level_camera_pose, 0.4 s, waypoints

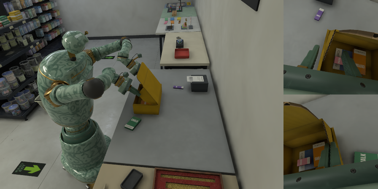R -78 657 955, 78 62 -14, -21 4 -98, 2. L -30 663 1162, 68 72 -10, -13 -2 -99, 55. Base. Camera 805, -5 57 82, 100 9 0
R481664489578562486479504402002 L492666541568572490487498401055 B500500500

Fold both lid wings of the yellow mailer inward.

R481664489577562486480504402000 L489658548565574483473503404055
